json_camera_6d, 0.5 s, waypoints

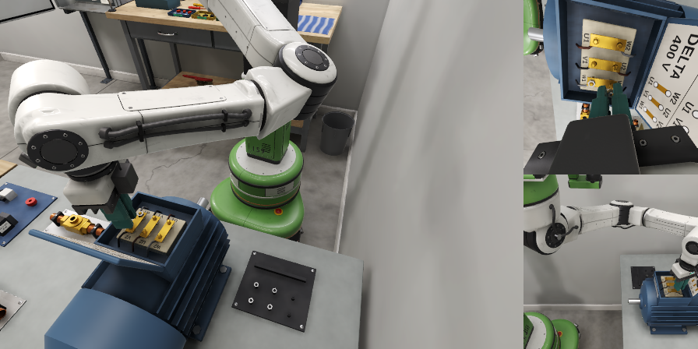R -236 74 470, 0 70 71, 5 71 -70, 9. Base. Camera 664, 0 -70 -71
{"arm": {"position": [-0.236, 0.074, 0.470], "rotation": [0.999, -0.032, 0.035, 0.047, 0.712, -0.701], "gripper": 0.009}, "base": [0.000, 0.000, 0.000]}

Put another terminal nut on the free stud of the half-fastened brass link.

{"arm": {"position": [-0.235, 0.078, 0.473], "rotation": [0.999, -0.036, 0.037, 0.052, 0.712, -0.700], "gripper": 0.000}, "base": [0.000, 0.000, 0.000]}
